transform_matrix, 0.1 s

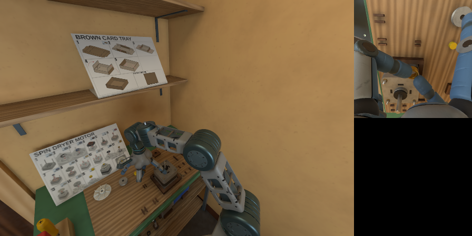R 482 128 153, 1 1 -100, 93 -37 0, 10, tips 0 -15 127, 107 0 151, 0 14 128, -111 0 149. Base. Camera 24 129 727, 80 -33 -50, -38 -93 0
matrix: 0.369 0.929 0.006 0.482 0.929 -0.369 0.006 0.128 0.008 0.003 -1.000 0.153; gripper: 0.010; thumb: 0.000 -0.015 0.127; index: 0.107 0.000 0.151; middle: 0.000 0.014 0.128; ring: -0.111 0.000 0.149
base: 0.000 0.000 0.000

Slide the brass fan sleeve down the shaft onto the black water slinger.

matrix: 0.371 0.929 0.002 0.488 0.929 -0.371 0.002 0.078 0.002 0.001 -1.000 0.166; gripper: 0.000; thumb: 0.000 -0.011 0.124; index: 0.104 0.000 0.153; middle: 0.000 0.006 0.121; ring: -0.106 0.000 0.152
